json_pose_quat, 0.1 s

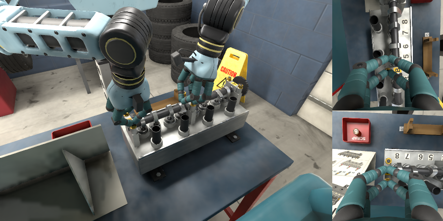R 458 -124 196, -29 -2 -96, -5 100 0, 0, tips 19 -6 128, 19 5 127, -19 7 129, -19 -7 128. L 475 42 195, -2 -29 -96, -100 8 0, 0, tips 19 7 129, 19 -5 127, -19 -7 128, -19 7 129. Base. Camera 796 -202 509, -66 35 -66, 48 88 0
{"right": {"position": [0.458, -0.124, 0.196], "rotation": [0.146, 0.025, -0.989, 0.005], "gripper": 0.000, "thumb": [0.019, -0.006, 0.128], "index": [0.019, 0.005, 0.127], "middle": [-0.019, 0.007, 0.129], "ring": [-0.019, -0.007, 0.128]}, "left": {"position": [0.475, 0.042, 0.195], "rotation": [0.107, 0.671, -0.727, 0.100], "gripper": 0.000, "thumb": [0.019, 0.007, 0.129], "index": [0.019, -0.005, 0.127], "middle": [-0.019, -0.007, 0.128], "ring": [-0.019, 0.007, 0.129]}, "base": [0.000, 0.000, 0.000]}

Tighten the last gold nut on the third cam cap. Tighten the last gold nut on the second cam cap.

{"right": {"position": [0.459, -0.120, 0.192], "rotation": [0.147, -0.106, -0.983, -0.013], "thumb": [0.019, -0.009, 0.130], "index": [0.019, 0.009, 0.129], "middle": [-0.019, 0.005, 0.129], "ring": [-0.019, -0.005, 0.128]}, "left": {"position": [0.471, 0.044, 0.191], "rotation": [0.119, 0.572, -0.807, 0.085], "gripper": 0.004, "thumb": [0.019, 0.010, 0.129], "index": [0.019, -0.010, 0.129], "middle": [-0.019, -0.009, 0.129], "ring": [-0.019, 0.008, 0.130]}}
